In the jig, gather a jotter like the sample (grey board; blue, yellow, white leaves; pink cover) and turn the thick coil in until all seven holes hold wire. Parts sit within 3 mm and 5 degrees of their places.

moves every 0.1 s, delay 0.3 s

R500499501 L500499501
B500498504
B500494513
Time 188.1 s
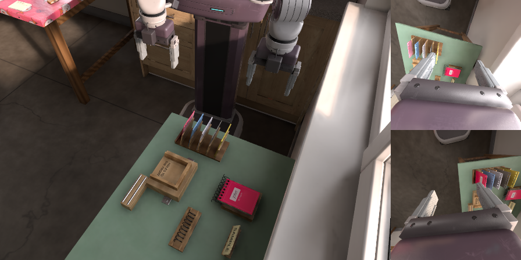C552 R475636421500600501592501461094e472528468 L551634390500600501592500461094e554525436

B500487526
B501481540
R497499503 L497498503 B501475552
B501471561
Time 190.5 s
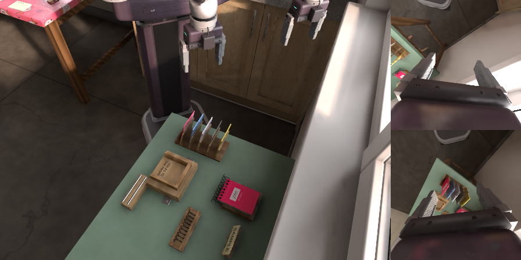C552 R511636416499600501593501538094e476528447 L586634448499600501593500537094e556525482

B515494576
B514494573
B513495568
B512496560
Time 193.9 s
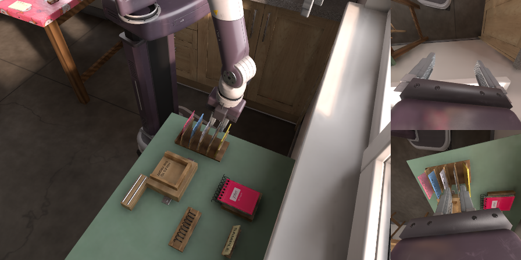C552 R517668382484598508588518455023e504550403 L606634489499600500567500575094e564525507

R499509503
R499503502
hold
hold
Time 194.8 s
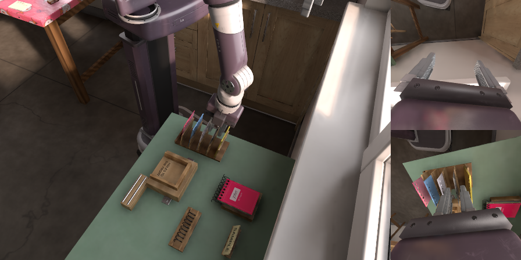C552 R517674383484598509588518456003e505555401 L606634489499600500567500575094e564525507

R496472500497500496500
R493464495497500494500
R488466485497500495500
R483474473498501497500
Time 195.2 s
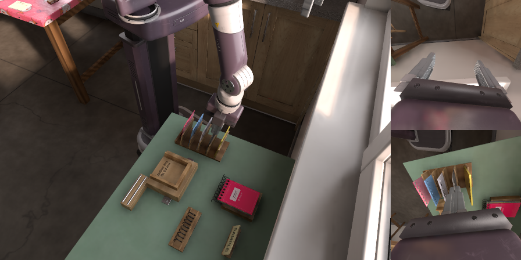C552 R517671383485599508588517456001e503550403 L606634489499600501567500575094e564525507

R479482461499502498500
R477489463499513497500
R477493476497529493500
R477494488496542490500
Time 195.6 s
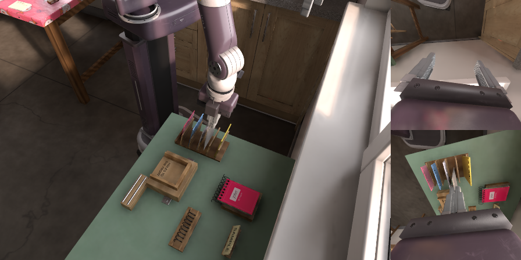C552 R510657372493600504588508454001e493542401 L606634489499600500567500575094e564525507

R477494495495549488500
R477495498497553487500
R478497499500553485500
R478500498503552483500
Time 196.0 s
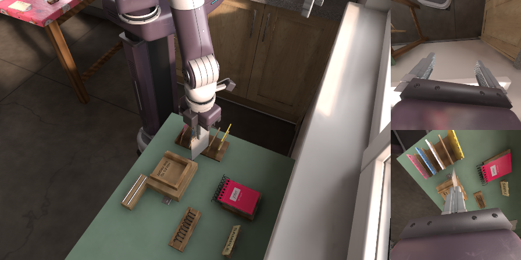C552 R502655365505600501559497419001e482538399 L606634489499600501567500575094e564525507

R478501497505551483500
R478503498508551481500
R480505498511550479500
R480507498513549478500
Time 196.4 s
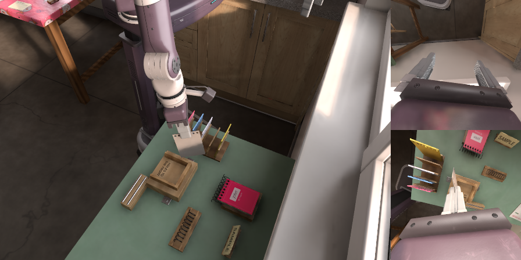C552 R493655364524596490483494402001e469538401 L606634489499600500567500575094e564525507

R479508497515549477500
R480509497517547476500
R481511497520544475500
R481513497522543474500
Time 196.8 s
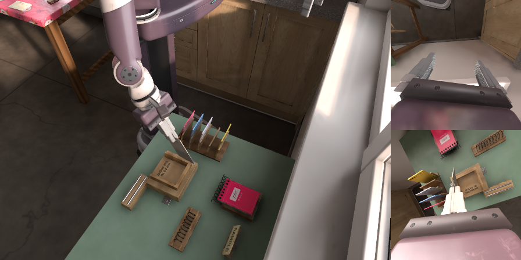C552 R484658363543588481423524440001e457543401 L606634489499600500567500575094e564525507

R480513497523542473500
R484510498517532479500
R492504499508515490500
hold
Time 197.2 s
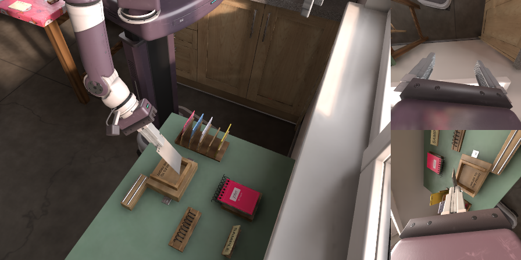C552 R475663361561574471427566518001e443553394 L606634489499600501567500575094e564525507

hold
R500499502499500500500
hold
R499499501500500500500
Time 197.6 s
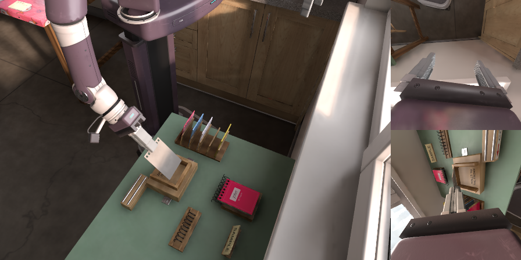C552 R473665361563571468437571532001e440556393 L606634489499600501567500575094e564525507

R500499501
hold
hold
hold
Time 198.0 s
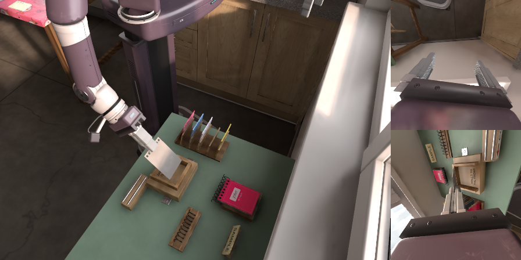C552 R473665361563571468437571532001e440556393 L606634489499600501567500575094e564525507

R500499502
hold
hold
hold
R503505500
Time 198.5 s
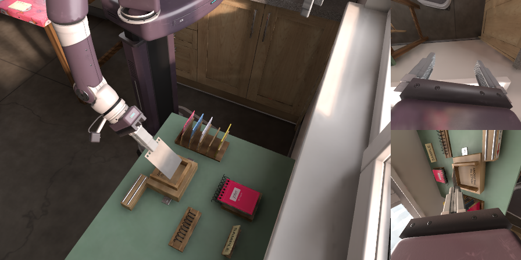C552 R473665361563571468437571532001e440556393 L606634489499600501567500575094e564525507

R506511500
R507513500
R506512499500499500500
R504511499
R502509500
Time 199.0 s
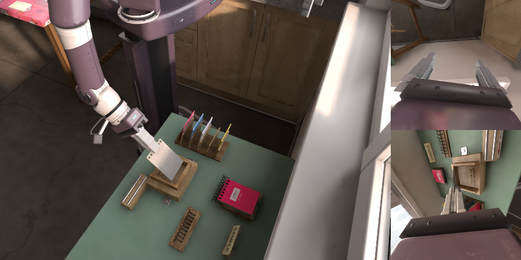C552 R475668361563571468437571532001e441560392 L606634489499600501567500575094e564525507

R501506501
hold
hold
hold
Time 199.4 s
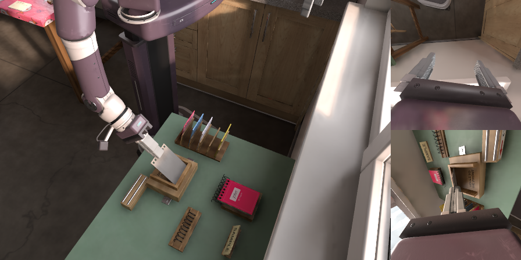C552 R477673360563571469437571532001e442564390 L606634489499600501567500575094e564525507

R499499501500500500521
hold
hold
hold
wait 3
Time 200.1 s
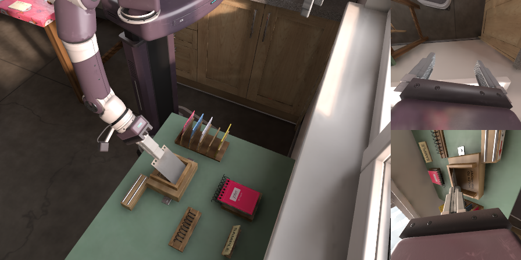C552 R476673360563571469437571532001e442564390 L606634489499600501567500575094e564525507

hold
R499501502
R497507504
R493514506
R490521506
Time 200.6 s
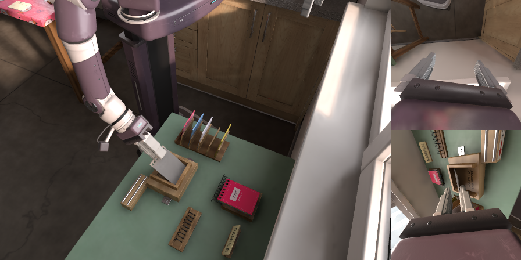C552 R476674360563571469437571532022e442565390 L606634489499600501567500575094e564525507

R489523507
R491519506
R492514505
R492510505
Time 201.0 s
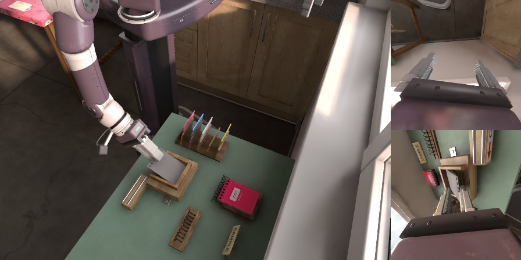C552 R472683362564571469437571532022e438573389 L606634489499600501567500575094e564525507

R492507505
R492503504
R495492505499497502500
R500476507498492503500
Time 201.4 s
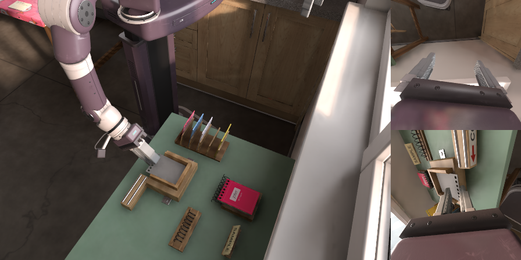C552 R470687364564571469437571532022e434578389 L606634489499600501567500575094e564525507

R510469511497481507500
R520471517494464512500
R527475520491452514500
R528479521488448512500
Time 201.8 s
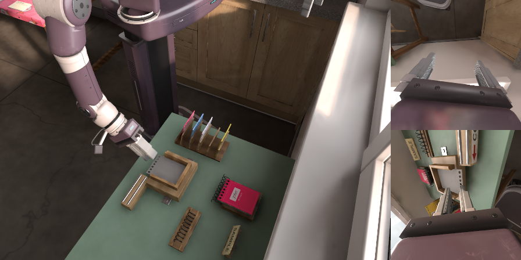C552 R470680367563573475430568521022e436569390 L606634489499600501567500575094e564525507

R527481521487445509500
R525483520486444506500
R523486519485445505500
R522489518485445504500
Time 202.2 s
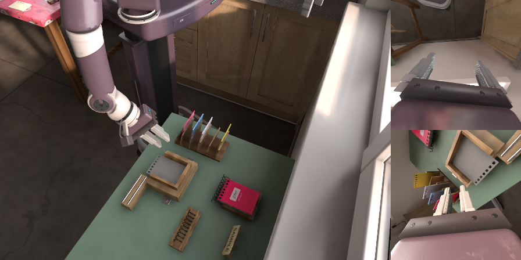C552 R482670376553584510432550446022e451556390 L606634489499600501567500575094e564525507

R521491516485446504500
R521493515484446504500
R520495514485447505500
R519496513487447507500
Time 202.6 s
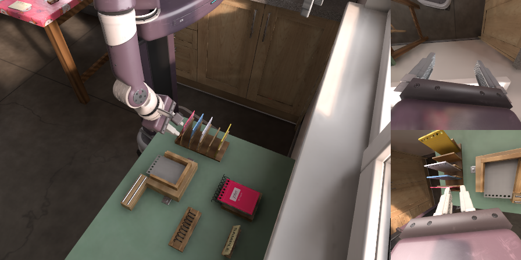C552 R492666383531592525494529404022e467549392 L606634489499600501567500575094e564525507

R519498512488447509500
R518499512490448511500
R515503510491455511500
R509509507494468508500
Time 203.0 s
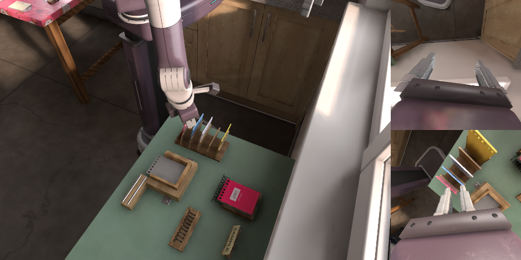C552 R499665387505597522556515419022e484545399 L606634489499600501567500575094e564525507

R503515505496481505500
R498521503498492502500
R496518502
R497508501
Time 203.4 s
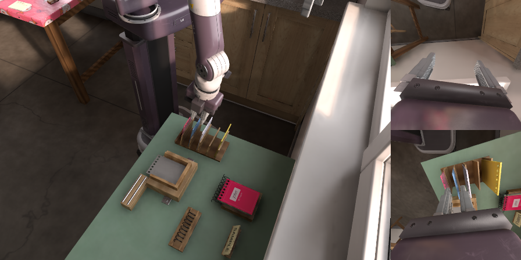C552 R504670391484598508588518456022e497547405 L606634489499600500567500575094e564525507

hold
hold
hold
hold
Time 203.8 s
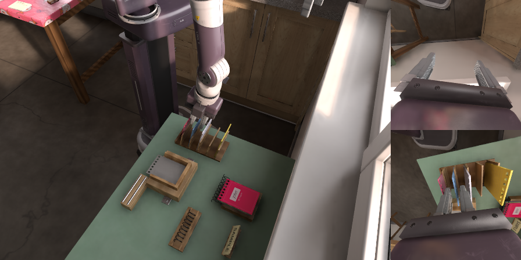C552 R503674391484598508588518456022e498551404 L606634489499600501567500575094e564525507

R499500500
R498500499
hold
hold
hold
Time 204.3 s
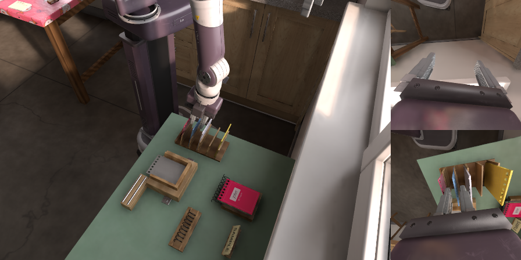C552 R503674391484598508588518456022e498551403 L606634489499600501567500575094e564525507

R499499501500500500478
hold
hold
hold
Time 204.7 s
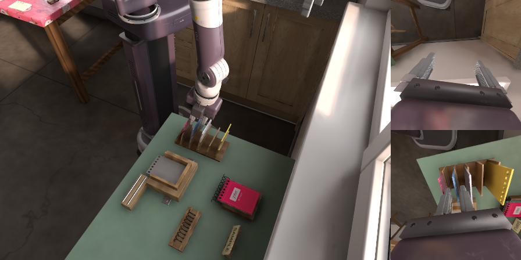C552 R503674391484598508588518456007e498551403 L606634489499600500567500575094e564525507

R499490500499500498500
R497473500498500496500
R493464494497500494500
R488466486498500495500
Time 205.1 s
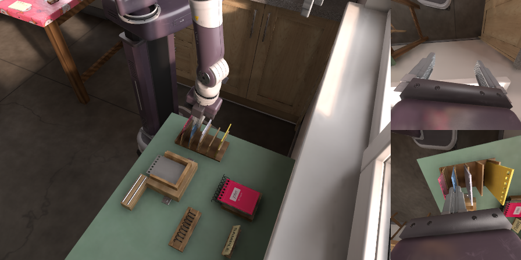C552 R502673391485599508588517456003e497550404 L606634489499600501567500575094e564525507

R484474474499502497500
R480482462499504499500
R480488462498513497500
R482492475496529493500
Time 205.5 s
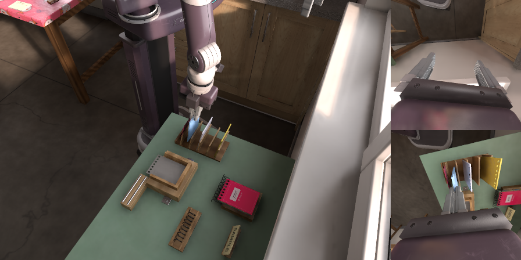C552 R498659385492600505589509454003e487539406 L606634489499600500567500575094e564525507

R485494486495543490500
R486494492495550488500
R487495494498551486500
R487498494501553485500
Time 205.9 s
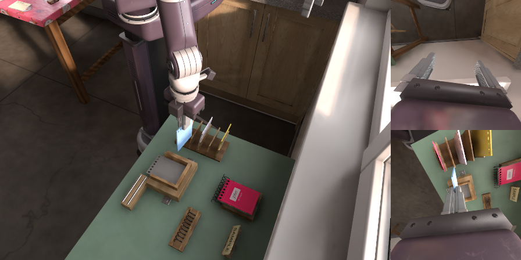C552 R491655373503600502564499423003e477536403 L606634489499600501567500575094e564525507

R487500493503552484500
R487501492505552482500
R488502493507550481500
R489504494511549480500
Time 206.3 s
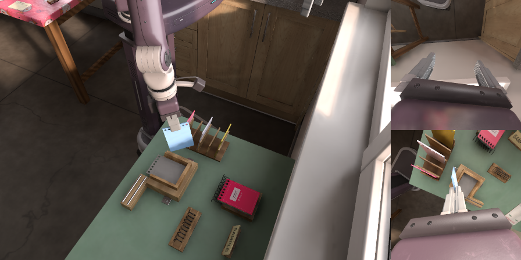C552 R486655370522597492491494401003e467536405 L606634489499600500567500575094e564525507

R489506494513548479500
R489508493515548477500
R489509492517546477500
R489511493520544475500
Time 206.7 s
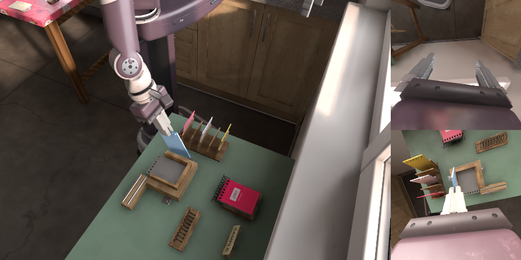C552 R482656367538591484434515427003e458541405 L606634489499600500567500575094e564525507

R490512493521543474500
R490513492522542474500
R492510494518532479500
R495504498508516490500
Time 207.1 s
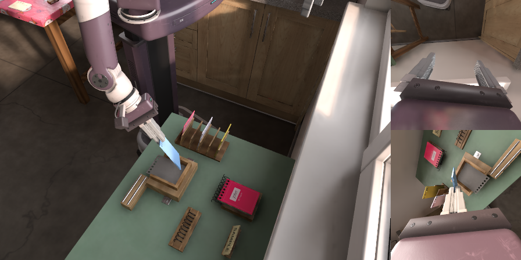C552 R477661363555580476417555491003e447550398 L606634489499600500567500575094e564525507

R499500501502504497500
R500498502500500500500
hold
R501504501
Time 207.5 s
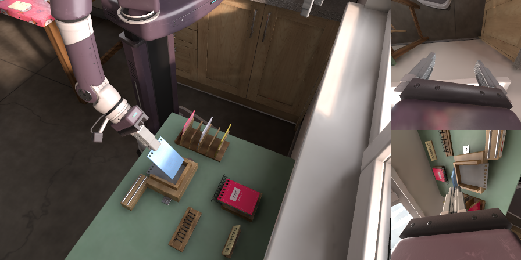C552 R475664361563571469437571532003e442556395 L606634489499600501567500575094e564525507

R504514501
R505519500
R504518500
R502512500
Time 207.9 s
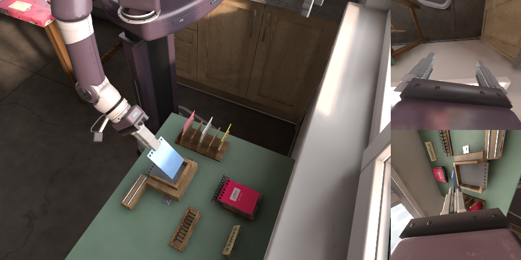C552 R475666361563571469437570532003e442558394 L606634489499600501567500575094e564525507

R501505501500500500500
hold
hold
R500499502
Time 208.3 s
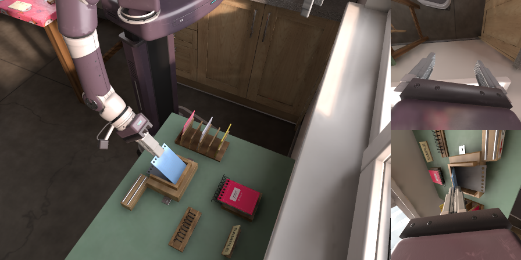C552 R477673360563571469437571532003e443564392 L606634489499600501567500575094e564525507

R500499502500500500520
hold
hold
hold
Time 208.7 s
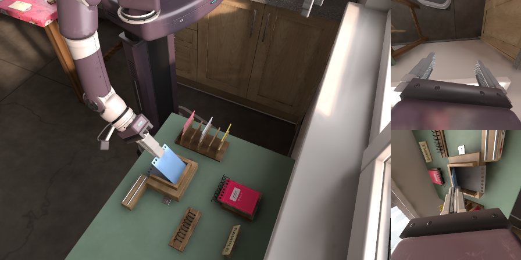C552 R477673361563571468437571532020e443564392 L606634489499600501567500575094e564525507

R498502501
R496508502
R493515504
R490522505
R489523506
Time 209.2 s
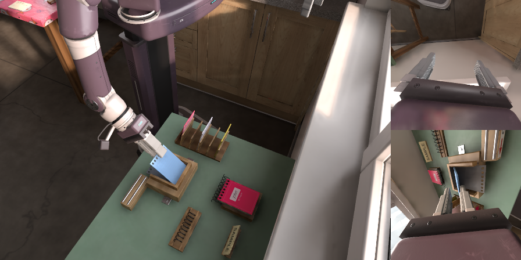C552 R476674361563571469437570532023e442565392 L606634489499600501567500575094e564525507

R491520506
R492514505
R492510505
R492506505
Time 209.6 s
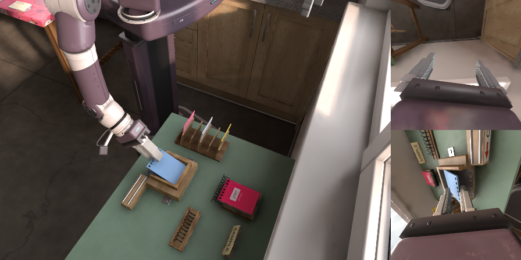C552 R473683362563571469437571532023e438575391 L606634489499600501567500575094e564525507

R492502504
R496492505499497501500
R502477505498492502500
R515469507496480506500
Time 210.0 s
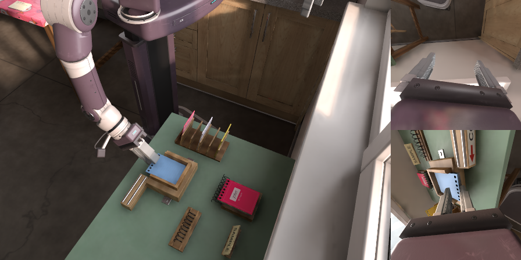C552 R469687364563571469437571532023e435578391 L606634489499600501567500575094e564525507

R531471511494464512500
R541476514490452514500
R542480514488448512500
R540482513487447509500
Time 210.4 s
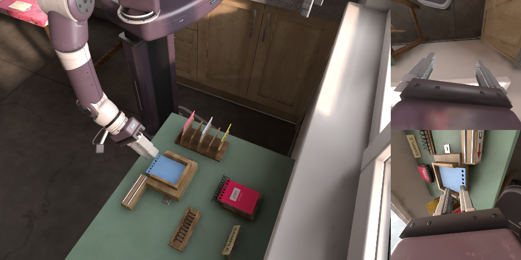C552 R473678367564574479427567515023e442565391 L606634489499600501567500575094e564525507

R538484513486446506500
R537485512485445505500
R536488511484445504500
R535492510484446504500
